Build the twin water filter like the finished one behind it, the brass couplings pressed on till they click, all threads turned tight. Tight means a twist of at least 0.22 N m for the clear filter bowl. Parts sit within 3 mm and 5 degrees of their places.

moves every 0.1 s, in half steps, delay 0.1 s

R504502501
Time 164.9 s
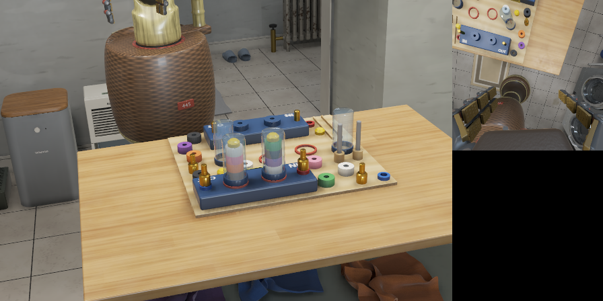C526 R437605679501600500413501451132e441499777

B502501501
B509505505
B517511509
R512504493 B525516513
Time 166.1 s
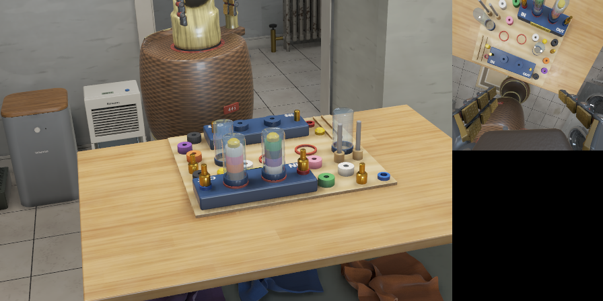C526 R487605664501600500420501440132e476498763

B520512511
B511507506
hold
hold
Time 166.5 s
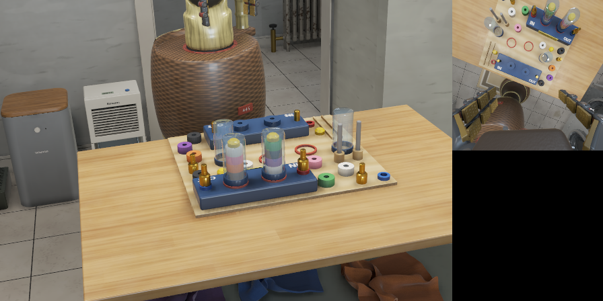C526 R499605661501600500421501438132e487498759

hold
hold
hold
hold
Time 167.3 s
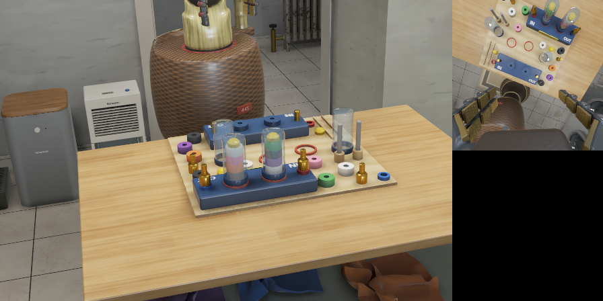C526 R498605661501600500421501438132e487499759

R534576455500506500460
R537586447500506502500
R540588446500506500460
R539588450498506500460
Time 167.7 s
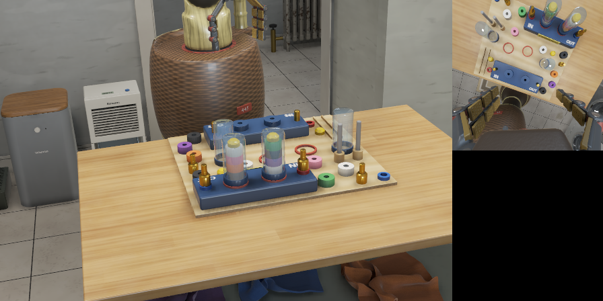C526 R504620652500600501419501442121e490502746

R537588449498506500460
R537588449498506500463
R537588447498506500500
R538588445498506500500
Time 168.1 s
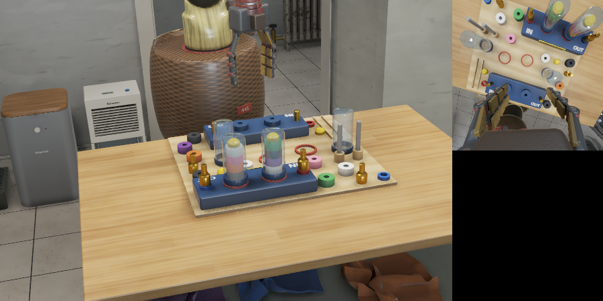C526 R512638642500600501416501446084e495510729

R537592449498506500500
R534594455498506500500
R527598465498506500500
R521598474496506499500
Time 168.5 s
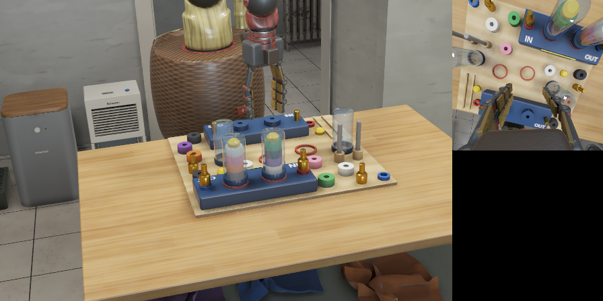C526 R518657632500600501414500450071e501521714

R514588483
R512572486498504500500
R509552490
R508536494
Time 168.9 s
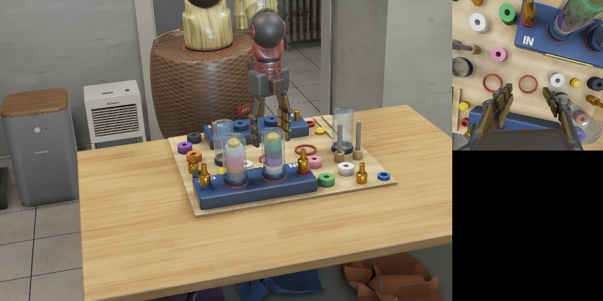C526 R521674628500600500412500453071e504532704

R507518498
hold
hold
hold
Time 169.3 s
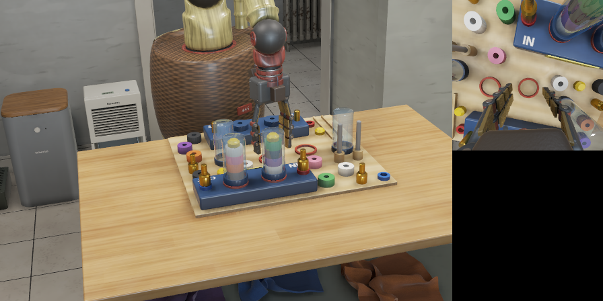C526 R521677628500600500412500453071e505534701

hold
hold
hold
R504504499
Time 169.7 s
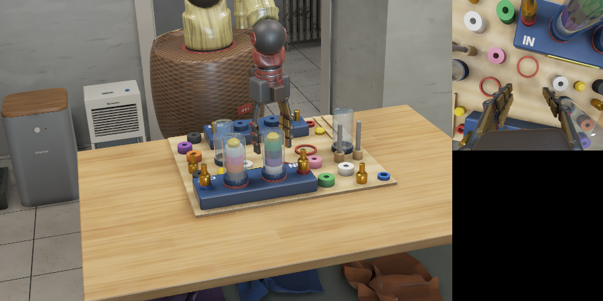C526 R521677628500600500412500453071e505534701

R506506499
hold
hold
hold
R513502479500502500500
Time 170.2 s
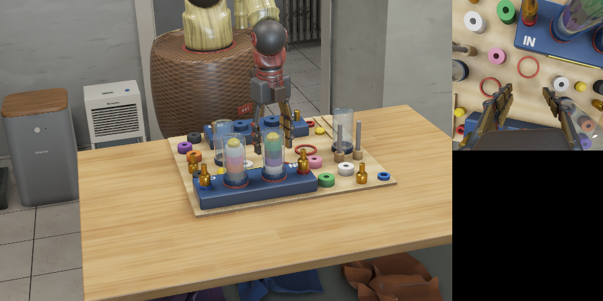C526 R522677628500600500412500453071e505535701

R523502456500504500500
R528502445
R525504448500502500500
R520502462500504500500
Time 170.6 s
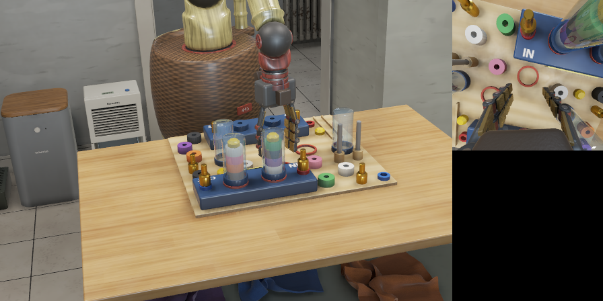C526 R525677621500600500411500454070e507539697

R514500477
R509500490
hold
hold
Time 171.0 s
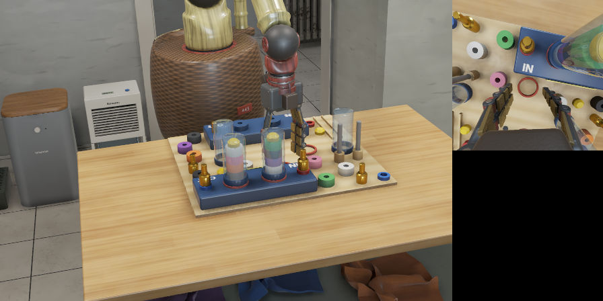C526 R528677615500600500410501456070e508542695

R502504499
hold
hold
hold
R502520500
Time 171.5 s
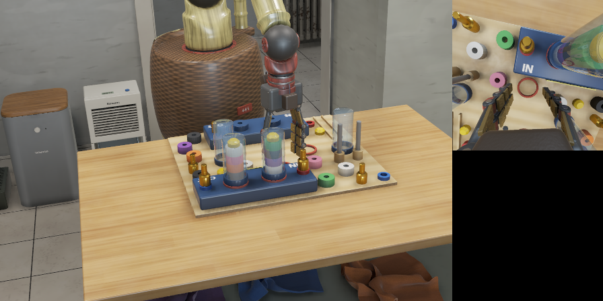C526 R528677615500600500410501456071e508542694

R502538500
R502544500500502502500
R503530497
R504516499
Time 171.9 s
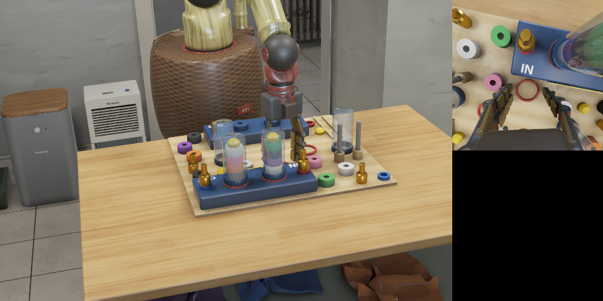C526 R527683615500600500410500456071e509545692

hold
hold
hold
R502504499500500500484
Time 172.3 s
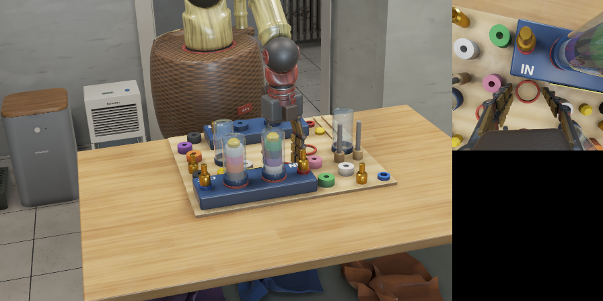C526 R527684615500600500410500456071e509546692

hold
hold
R504502501
hold
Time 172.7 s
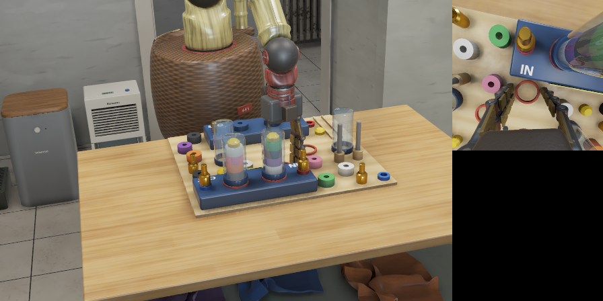C526 R527684615500600500410500456061e509546692

hold
hold
R502504499500500500496
hold
R502502500
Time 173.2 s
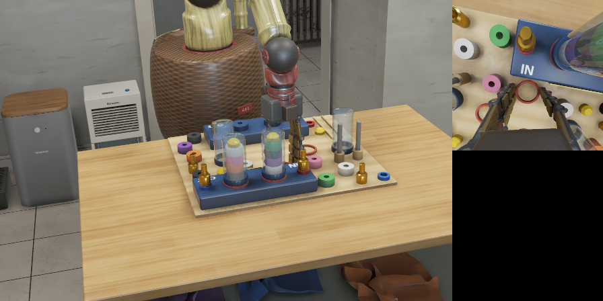C526 R527684615500600500410500456057e509546692

hold
hold
hold
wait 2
R504474501
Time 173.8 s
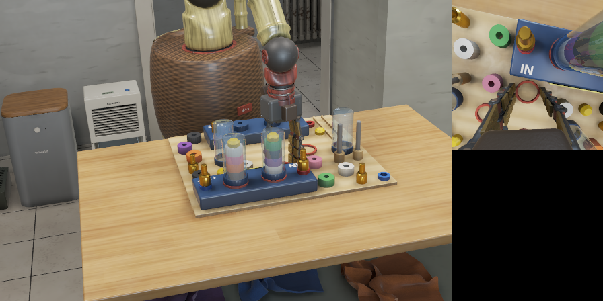C526 R527684615500600500410500456057e509546692

R500448508
R485440536
R469456567
R461472585
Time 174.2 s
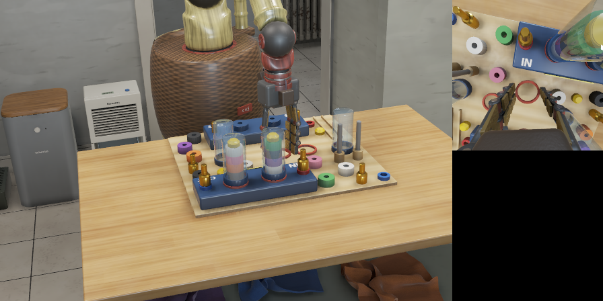C526 R525675620500600499410500456057e507539697

R460484591
R459494593
R457494593
R457496593
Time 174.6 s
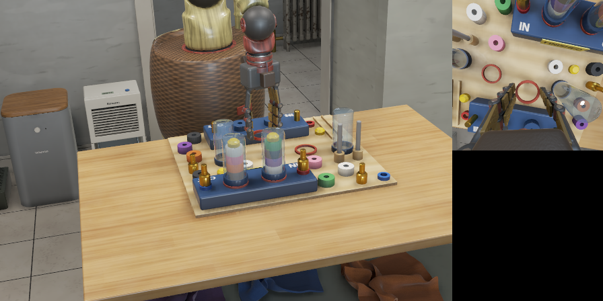C526 R515671638501600499410500456057e502527709

R460494589
R465498578
R472498563
R481502545
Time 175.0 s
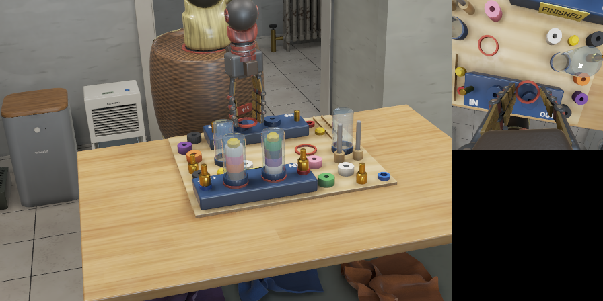C526 R506669656501600499410500457057e496519721

R491502529
R497502514
hold
hold
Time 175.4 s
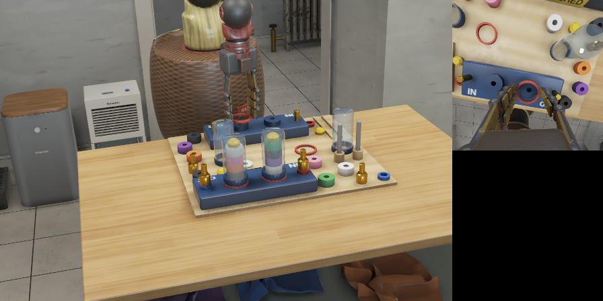C526 R503669661500600499410500457057e495517725

hold
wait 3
R502512499
R499520496
R499520498502514500500
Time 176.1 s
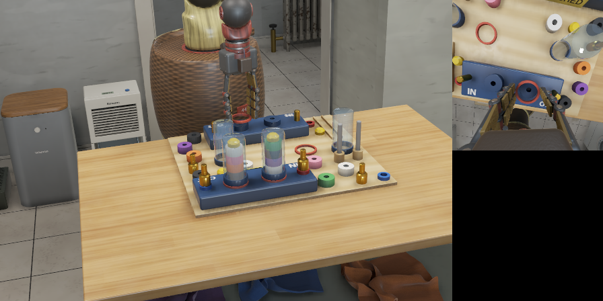C526 R503669661500600499410500457057e495517725

R502514499500530500500
R504510501500540500500
R504508501500540500500
R504508499500538500500
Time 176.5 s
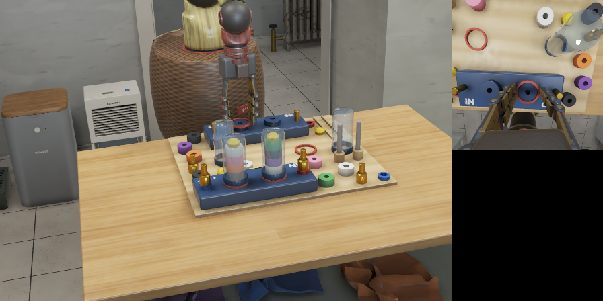C526 R502672661500600500404500473057e495518723

R504510499500536500500
R504514499500524500500
R504516499
R504516499
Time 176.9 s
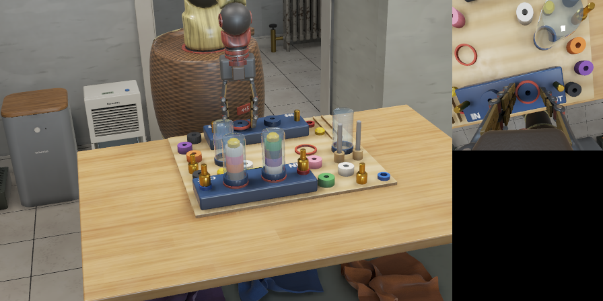C526 R502674661500600500400500497057e495519721

R504512499
R504508501
hold
hold
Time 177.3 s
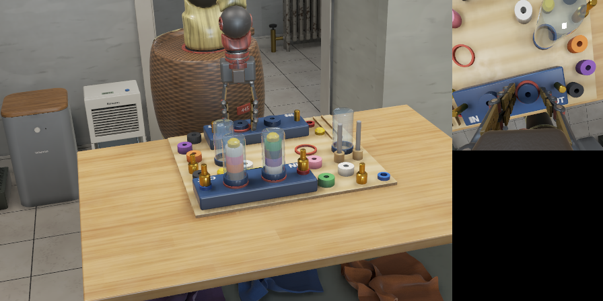C526 R502676661500600500400500498057e495520720

R504508501500500500510
R504508501500500500507
hold
hold
hold
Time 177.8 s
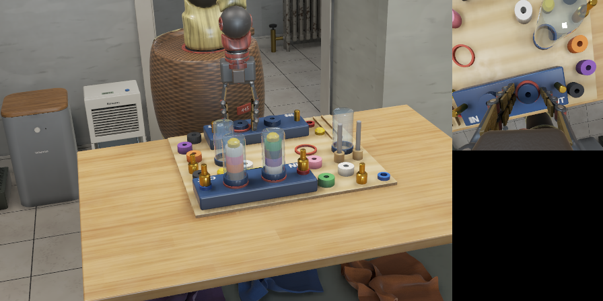C526 R502676661500600499400500498064e495520720

hold
hold
hold
R504478499502500500506
R511454497
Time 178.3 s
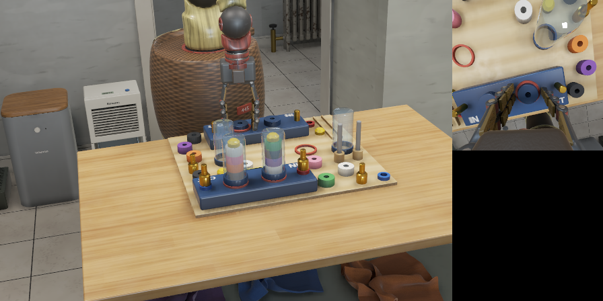C526 R502676661500600499400500498064e495520720

R538452480
R568470467500498502500
R588492451
R593506446500498500500
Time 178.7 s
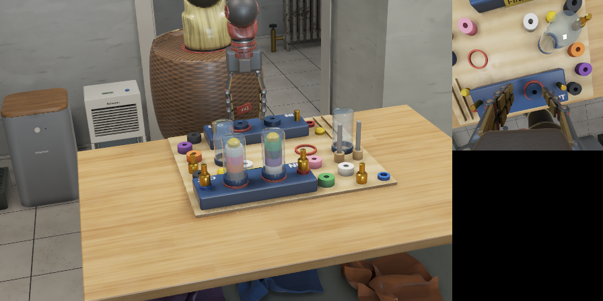C526 R509667658500600500400500497071e498518723

R590520450
R587522453500498498500
R585524455
R583524456498498500500
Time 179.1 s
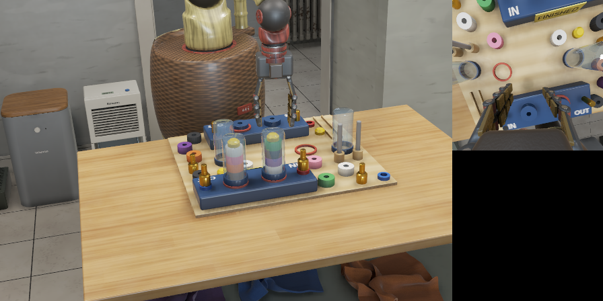C526 R527669647499600500400499496070e507524715

R571526462498498500500
R557526468
R536526480500498498500
R521522489
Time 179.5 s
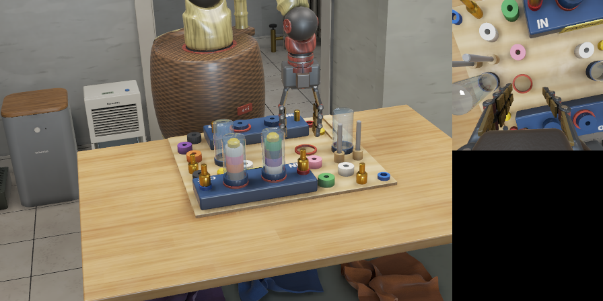C526 R542674640499600500400499495070e516532709

R511514497
hold
hold
hold
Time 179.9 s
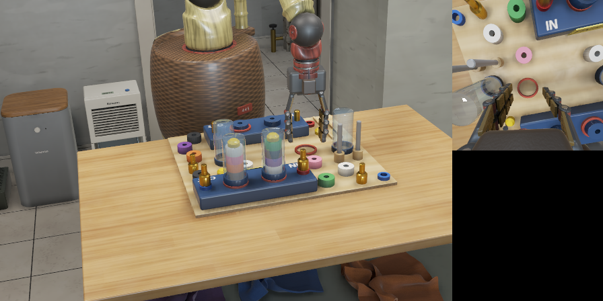C526 R545677638500600500400500494070e517534707

hold
hold
hold
hold
R502522500
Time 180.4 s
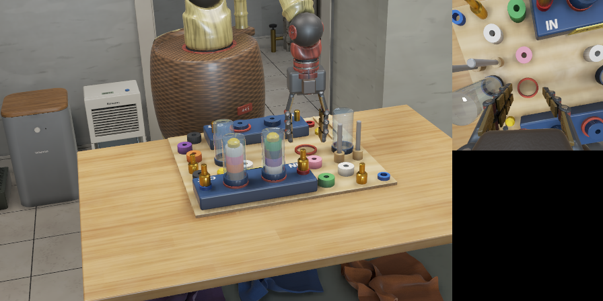C526 R545677638500600500400500494070e517534707

R501540502
R501544502
R505530497
R504518499
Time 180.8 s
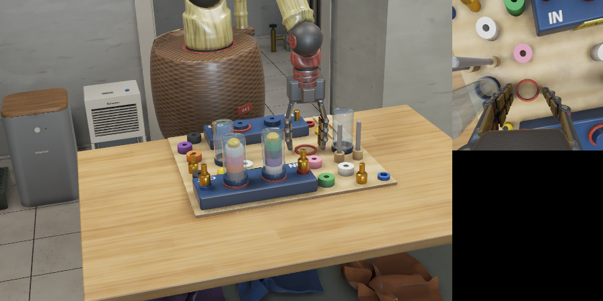C526 R544683639500600500400500494070e518537705

hold
hold
hold
R504502499500500500484
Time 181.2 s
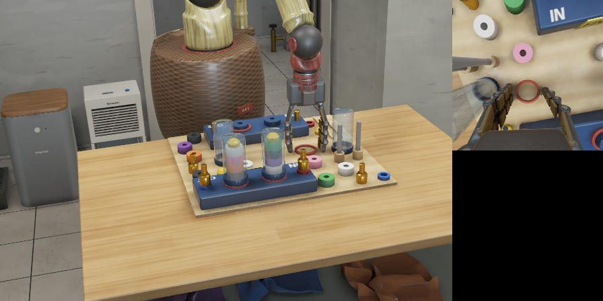C526 R544684639500600500400500494070e518538704

hold
hold
hold
hold
R502504500
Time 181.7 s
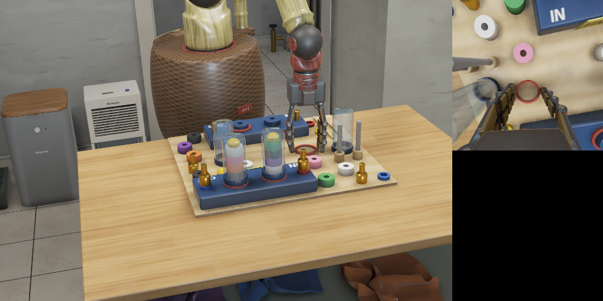C526 R545684639500600500400500494059e518538704

hold
R502504500500500502496
hold
hold
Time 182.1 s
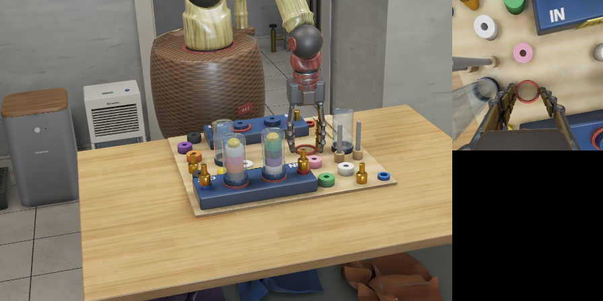C526 R544684639500600500400500494057e518538704

hold
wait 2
R492484515
R479462534
R466446554
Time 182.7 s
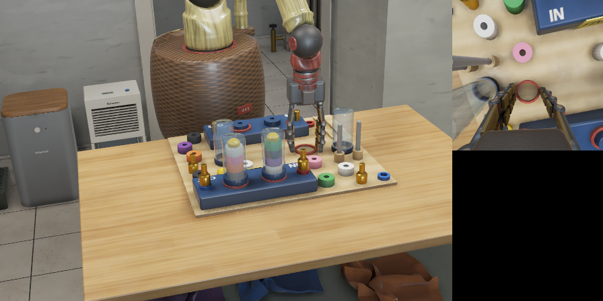C526 R544683640500600500400500494057e518537705

R456446570
R453456575
R454466573
R457482566
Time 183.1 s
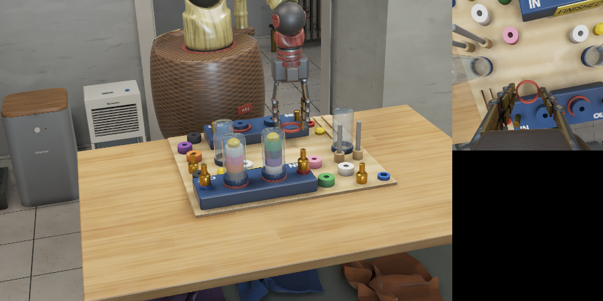C526 R534672653500600499400500494057e511524718

R464494555
R476502539
R486502525
R495502513
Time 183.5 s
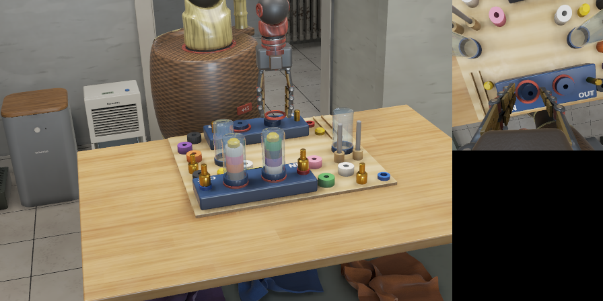C526 R526669665500600499400500494057e505518726

hold
R504504501
hold
hold
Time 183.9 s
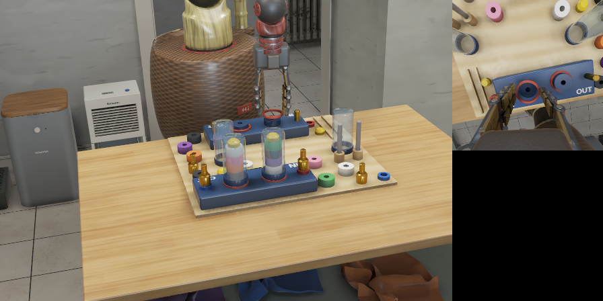C526 R525669666500600500400500494057e505517727

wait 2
R502512499
R500520498500502500500
R502520499500516500500
R502512499500530500500
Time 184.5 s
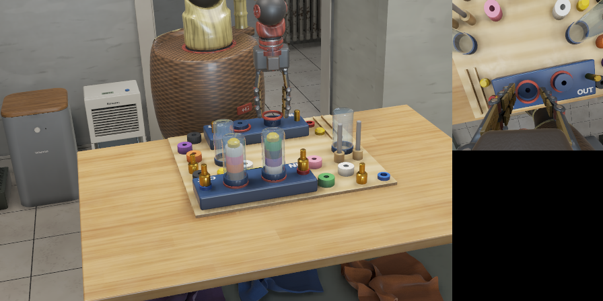C526 R524671666500600500400500495057e505518726

R504508499500538500500
R504510501500538500500
R504510501500538500500
R502510499500536500500
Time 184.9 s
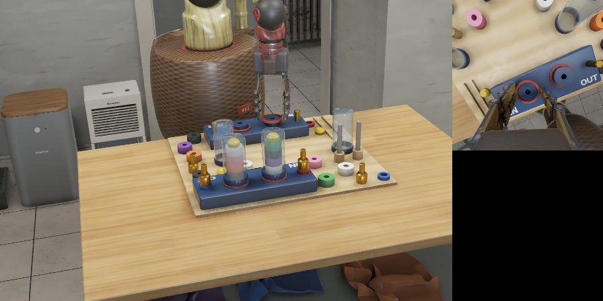C526 R524672666500600500402500519057e506519725

R502512499500524500500
R504518499
R504518501
R504514501
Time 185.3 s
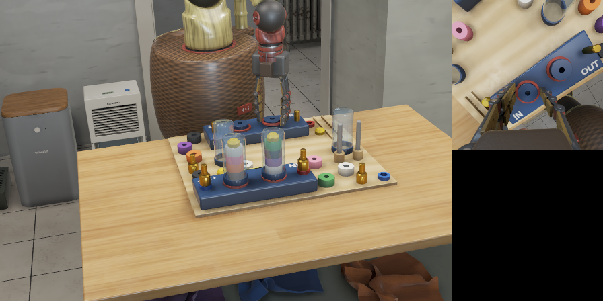C526 R524675666500600500407500536057e506521723

hold
hold
R504508499500500500510
R504508499500500500507
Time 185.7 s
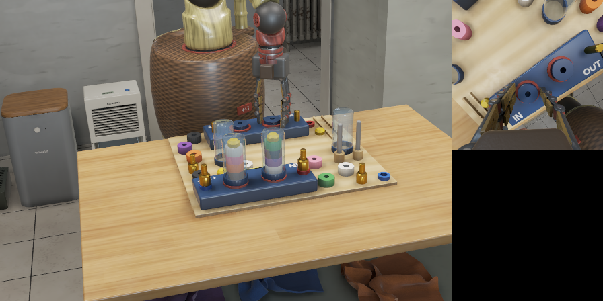C526 R524675666500600500407500536057e506521723

hold
hold
hold
hold
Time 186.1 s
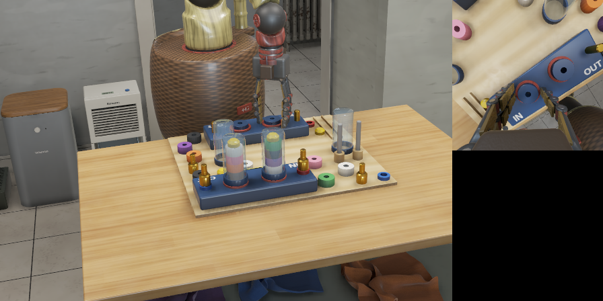C526 R524676666500600500407500536065e506521722

R502504500
hold
hold
hold
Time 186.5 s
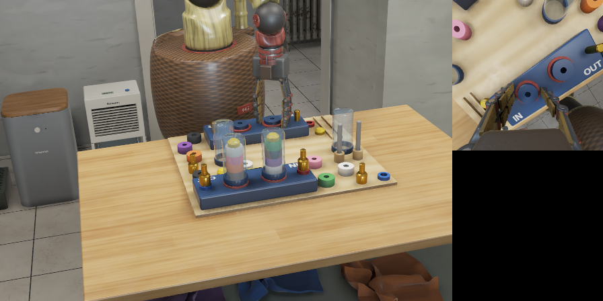C526 R524676666500600500407500536064e506521723

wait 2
R504478501500502500490
R506452501500508500490
R512440503500520500477
R519448509500530502500
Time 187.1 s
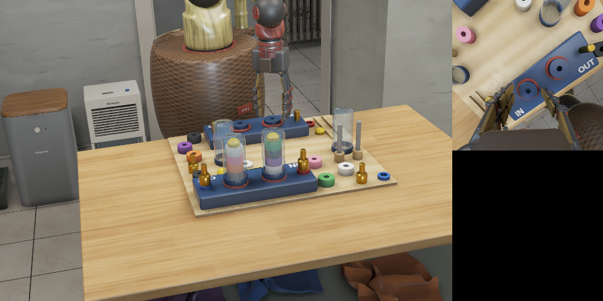C526 R524669666500600500408501540064e505518726

R532464512500536502500
R546478515502538500500
R551490519502538500500
R553498519500538500500
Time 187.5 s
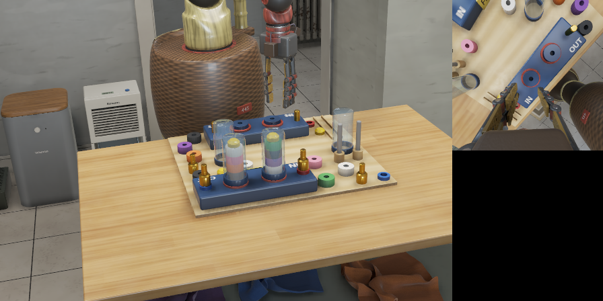C526 R531662669500600500422500562043e505514732

R552502523500538498500
R552502523500538498500
R554504523500536498500
R554510523500536500500
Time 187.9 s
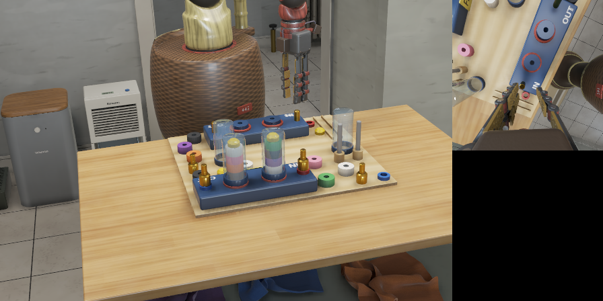C526 R541661674500600499442500581041e509514734

R549520520500538500500
R539532516500538498500
R528546511502536499500e509512473
R519550507500532498500
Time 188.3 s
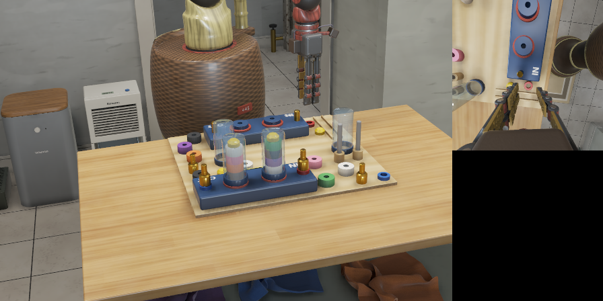C526 R550666679500600499466500594041e515516734

R514546503500520498500
R509536504500508500500
R508518502
hold
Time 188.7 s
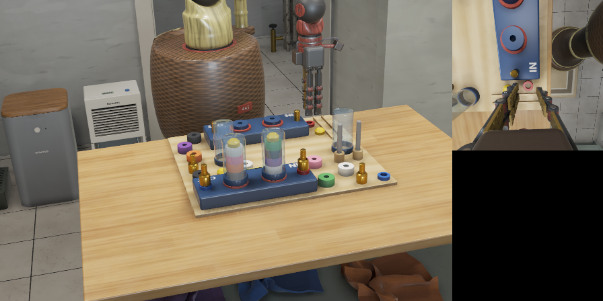C526 R552674680500600500478500598041e520520730

hold
hold
R502504499
hold
hold
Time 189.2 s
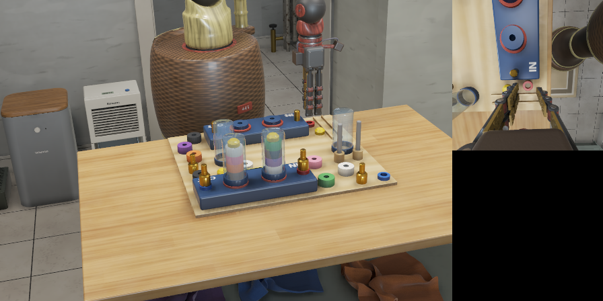C526 R552674680500600500478500598041e520521730

hold
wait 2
R502528500500498500500
R501552502500496500500
R501558502
